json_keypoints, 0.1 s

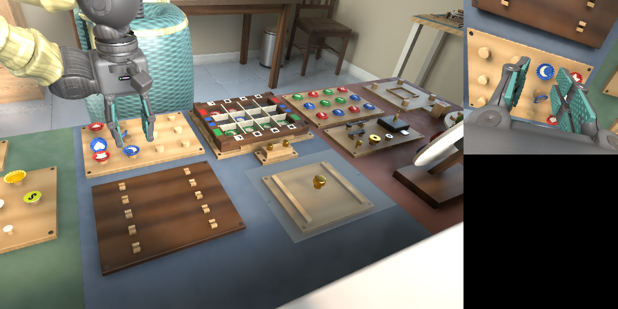R 546 -113 61, 0 1 -100, 0 -100 -1, 43. Camera 1049 -156 381, -70 37 -61, 41 91 7
{"arm": {"points": [546.0, -113.9, 180.5, 546.2, -81.2, 60.9, 546.3, -144.2, 60.2]}}

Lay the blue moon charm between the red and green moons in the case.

{"arm": {"points": [546.4, -120.1, 180.3, 546.3, -88.6, 60.3, 546.5, -151.6, 60.4]}}
